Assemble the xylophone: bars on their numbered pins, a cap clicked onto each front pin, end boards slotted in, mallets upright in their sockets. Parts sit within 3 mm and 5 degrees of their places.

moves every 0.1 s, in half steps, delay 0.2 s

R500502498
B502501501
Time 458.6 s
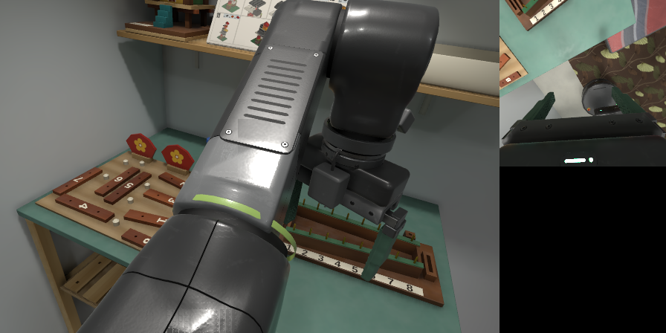C532 R528574319500600500568500426110e483543242

B507505503
B515510506
B522516509
B528521511
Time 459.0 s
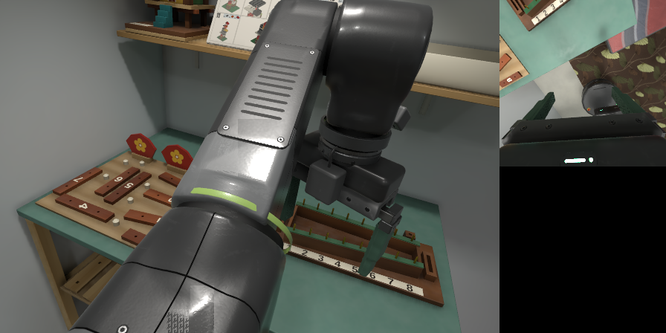C532 R527574323500600500568500427110e483543246

B534525513
B539529516
B544533518
B548537519
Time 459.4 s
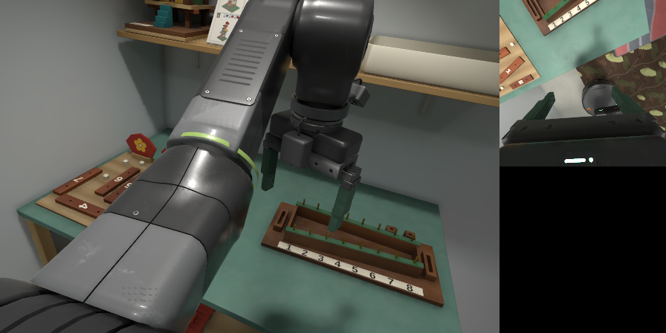C532 R522574344500600500571500430110e481543266

B551539520
B552541521
B554541521
B554542522
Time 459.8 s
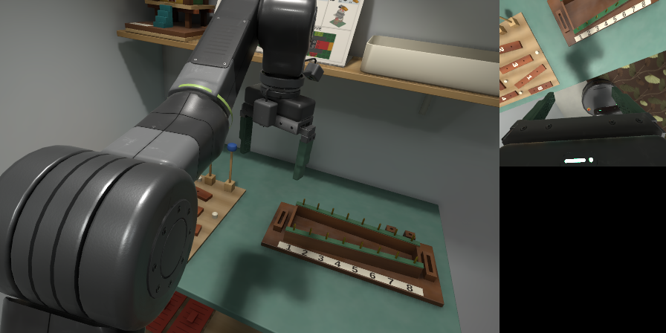C532 R512575377500600499576499435110e477543295

B554541522
B552540521
B550538521
B547535519
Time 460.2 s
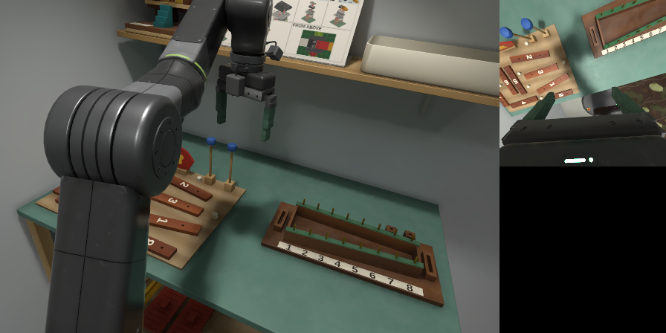C532 R500575409500600500580500440110e470542325

B543532517
B538529515
B532525513
B526520510
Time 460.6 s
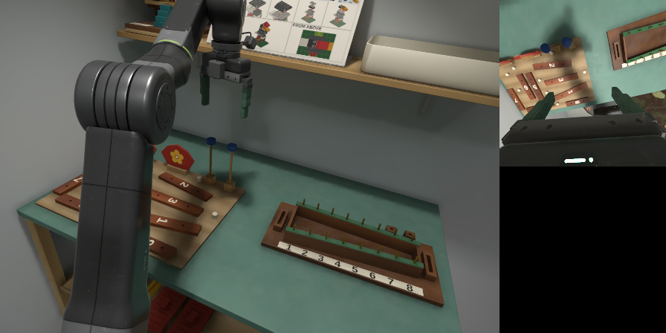C532 R488575436500600500583500444110e463543350

B519514508
B512509505
B506504502
hold
